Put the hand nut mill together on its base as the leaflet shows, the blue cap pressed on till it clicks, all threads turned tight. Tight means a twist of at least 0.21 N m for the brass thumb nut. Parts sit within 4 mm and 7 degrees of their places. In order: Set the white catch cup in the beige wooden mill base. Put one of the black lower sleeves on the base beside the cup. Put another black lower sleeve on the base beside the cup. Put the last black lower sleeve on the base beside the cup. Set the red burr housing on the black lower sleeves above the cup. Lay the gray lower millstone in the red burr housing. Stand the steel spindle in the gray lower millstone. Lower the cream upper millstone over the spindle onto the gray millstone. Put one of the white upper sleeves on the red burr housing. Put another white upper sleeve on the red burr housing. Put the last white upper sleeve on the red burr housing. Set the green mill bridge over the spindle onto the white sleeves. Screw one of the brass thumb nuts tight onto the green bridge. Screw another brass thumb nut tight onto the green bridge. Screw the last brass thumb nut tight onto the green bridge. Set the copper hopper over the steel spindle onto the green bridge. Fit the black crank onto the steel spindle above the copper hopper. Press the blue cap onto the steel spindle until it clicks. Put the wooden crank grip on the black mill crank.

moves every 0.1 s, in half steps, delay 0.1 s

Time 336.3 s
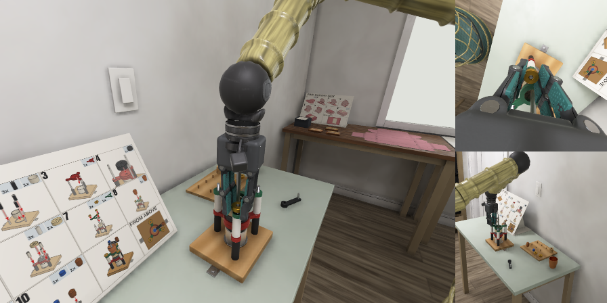C520 R509560345500600500409500542025e566430422

R500500498500586500500
R500500498500600500500e497474472
R500500496500602498500
R500500496500604498500e498470464
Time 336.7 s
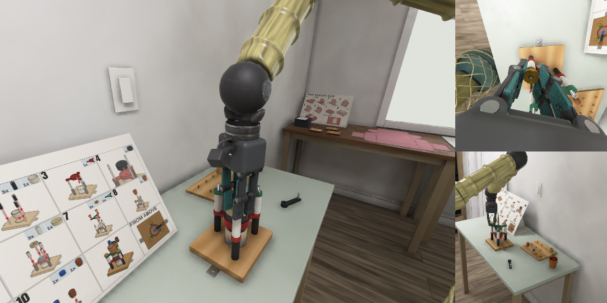C520 R509560345500600500448500586025e566425417

R502500496500604500500
R502500496502602500500e499466456
R502500496502602500500
R502500496500592500500e499470456
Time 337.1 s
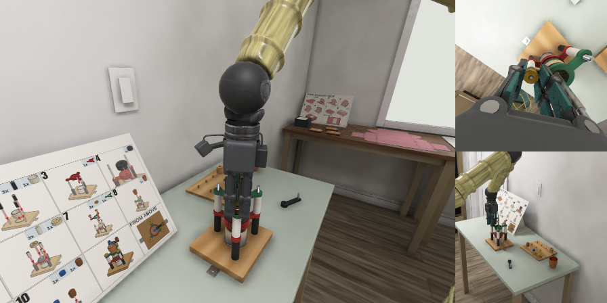C520 R509560345500600501524499597024e566418409

R502500496500572500511
R502500496500518500500
R502500496500458500500e499516524
R500498500500420500500
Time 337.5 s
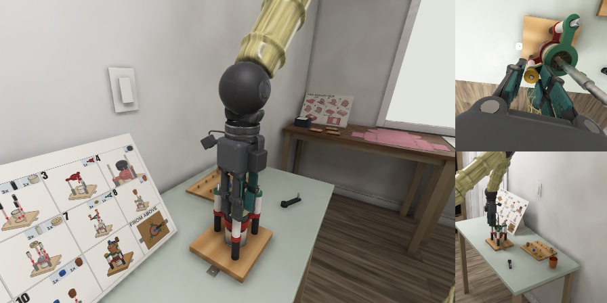C520 R509560345500600501565499576036e566413401

R500500504500404500500e501534550
R500500502500398500500
R500500500500398500500e501536544
R500498498500398500500
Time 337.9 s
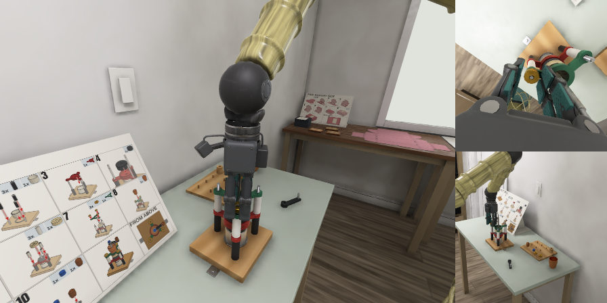C520 R509560345500600501503499600035e566420411

R500500500498396500500e502534538
R500500500498396500500e502536536
R500500500500398500500
R500500500500398500500e503530528
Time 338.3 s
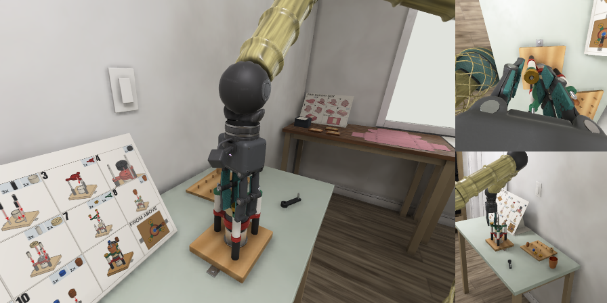C520 R509560345500600500431500572035e566427420

R500500498500396500500
R500500500500396500500e503528524
R500498500500396500500
R500500500498398500500e505524524
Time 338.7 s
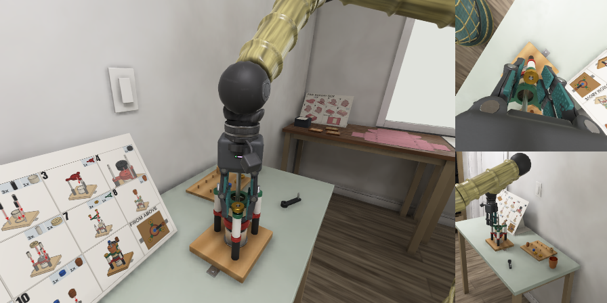C520 R509560345500600501400500502035e566434425

R502500498498398500500
R502500500500396500500e502522516
R500498500500396502500
R500502500500396500500e501522514
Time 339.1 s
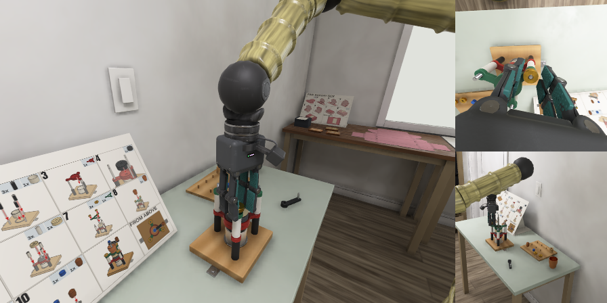C520 R509559345501600500428500430035e567438428

R500500498498398500500
R500500500498398500500e504520516
R500498500500398500500
R502500500500408500500e501516508
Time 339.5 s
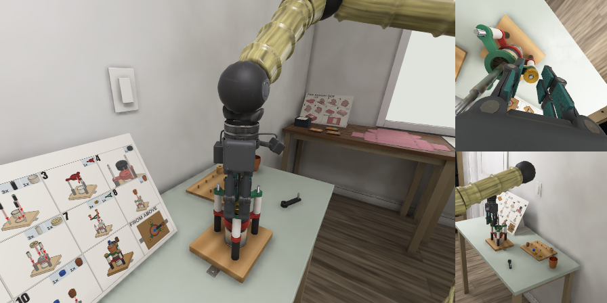C520 R509559345501600500499500400035e567443431

R500500498500424500500
R500500500500454500500
hold
hold
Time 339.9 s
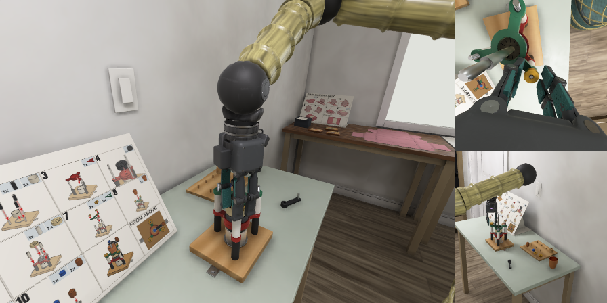C520 R509560345501600500552500414035e567445432

R502500498500530500484e500500500
R502500498500564500500
R500500500502586500500e499488494
R500500500502598500500
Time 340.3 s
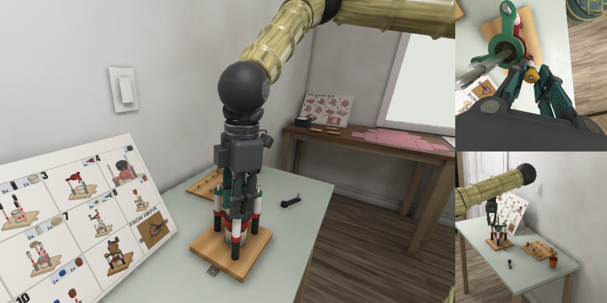C520 R509560345501600500531500405023e567444432

R500500500502602500500e499482490
R500500498502602500500
R500500498502604500500e499482490
R500498498502600500500
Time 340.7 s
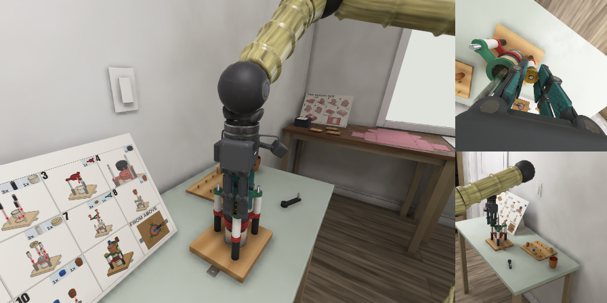C520 R509560345501600500457501410023e567440430

R500498498502574500500
R500498498502548500500e499490492
R500498498500536500500
R500498500500534500500
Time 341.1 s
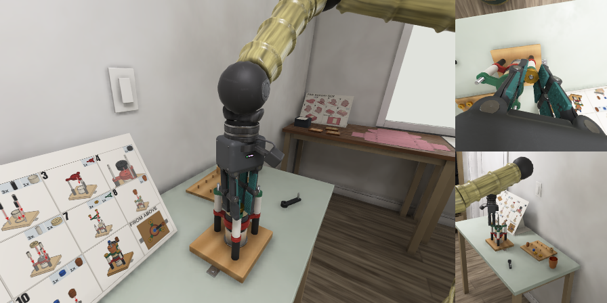C520 R509560345501600501415501448023e567437427

R500498498500534500500
R500498498500538500500e500494496
R500498498502562500500
R500498498502590500500e496480480
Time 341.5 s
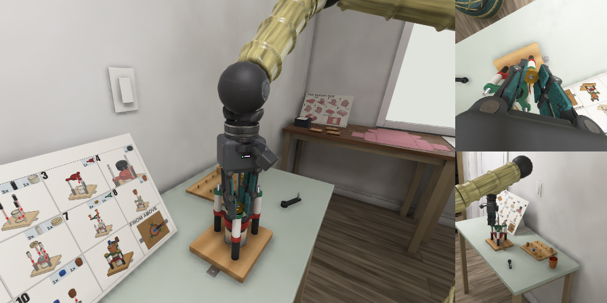C520 R509560345501600500404501473023e566436426

R500498498502602500500
R500498498500602500500e498476480
R500498498500602500500
R500498498502604500500e499472476
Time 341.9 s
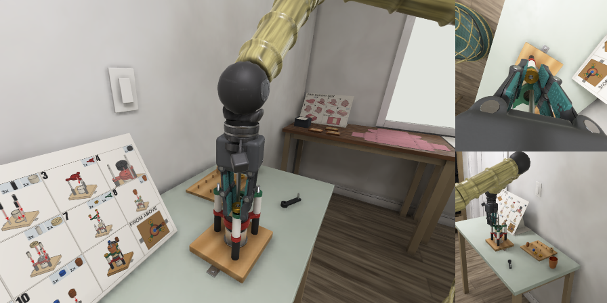C520 R509560345501600500410501544023e566431422

R500498498502604500500
R502498498502604500500e499468468
R502498496502604500500
R502498496500602500500e498468460
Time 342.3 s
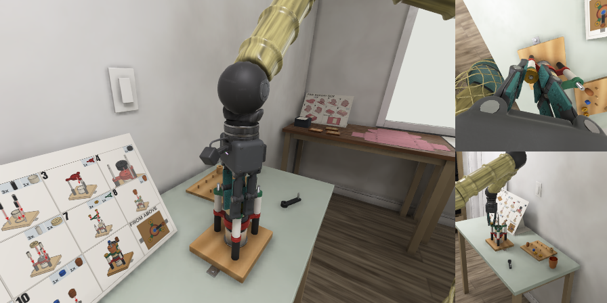C520 R509560345501600500468500595023e566424416

R502500496500602500500
R502500496502598500500e499468456
R502498496502570498500
R502498496500540498500
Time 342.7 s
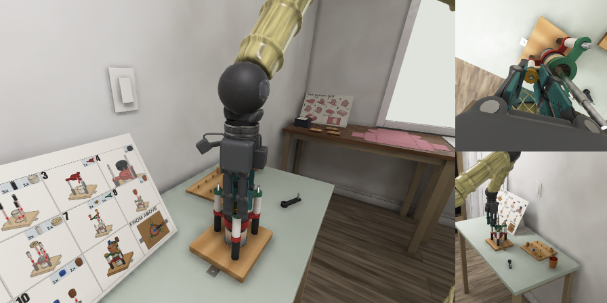C520 R509560345501600500543500590023e566417407

R502498496500526500500
R502498496500524500500
R502498496500524500500
R502498496500516500512
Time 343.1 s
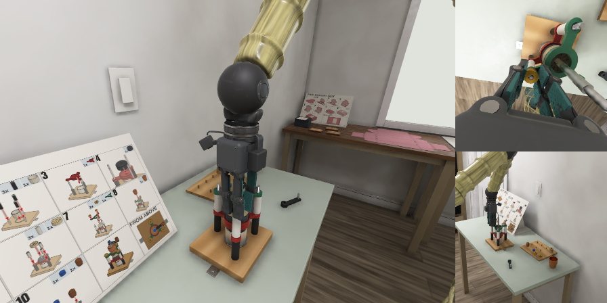C520 R509560345501600500565499576023e566414403

R502498496500482500500e499508512
R502498496500444500500
R500502502500416500500e499532544
R500502502498402500500
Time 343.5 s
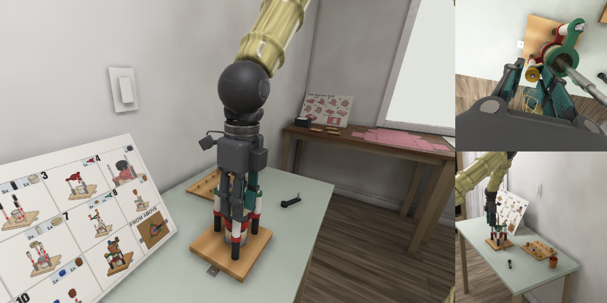C520 R509559344501600500555499584035e566415405

R500500502498398500500e501538546
R500498500500398500500
R500498498500396500500e502532536
R500500498498396500500
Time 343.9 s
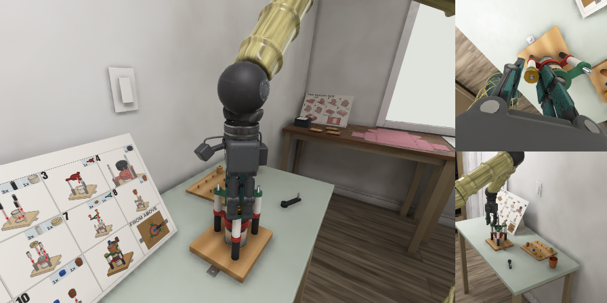C520 R509559345501600501481500598035e566423414

R500502500498398500500e502534534
R500500502500398500500
R502500500500396500500e501530524
R500498498498396500500
